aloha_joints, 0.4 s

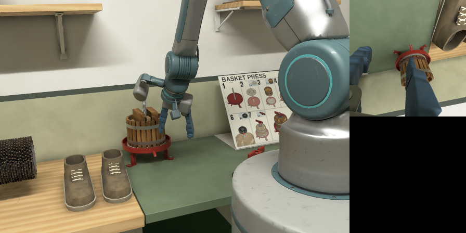R joints -17 33 124 18 -9 21, 577 153 153, 51 10 -85, 30 91 29, 78. Torso joints 333. Base. Camera -412 389 470, 93 -26 -26, -28 -96 -4
[-0.295, 0.579, 2.169, 0.308, -0.162, 0.370, 0.86, 0.333, 0.000, 0.000, 0.000]

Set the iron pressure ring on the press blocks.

[-0.319, 0.595, 2.365, 0.861, -0.470, 0.212, 0.86, 0.333, 0.000, 0.000, 0.000]
